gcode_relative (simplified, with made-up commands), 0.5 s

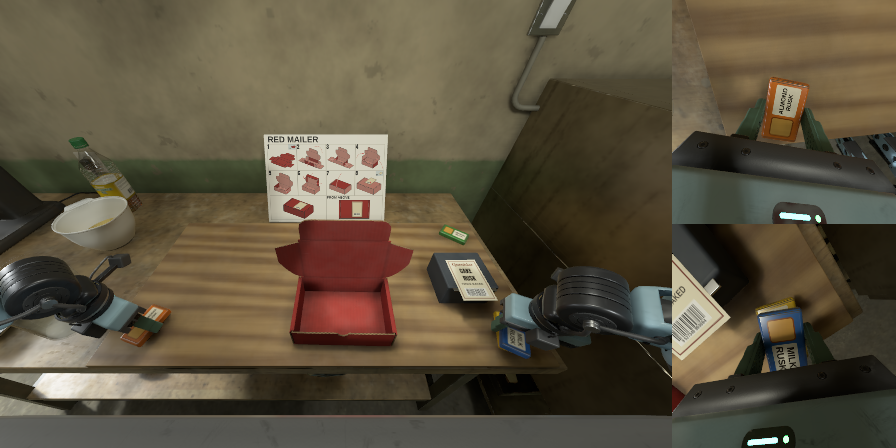R 328 -379 933, 19 -9 -98, -42 -91 0, 51. L 348 425 932, 18 -6 -98, -31 -95 0, 49. Base. Head 0 42. Camera 125 0 1428, 74 0 -67, 0 -100 0

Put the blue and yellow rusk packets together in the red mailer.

T1 G91 G1 X-5.8 Y31.0 Z52.6 A0.1 B-0.1 C4.4 S45.3
T2 G91 G1 X2.6 Y-21.3 Z25.4 A0.0 B0.0 C1.3 S44.1
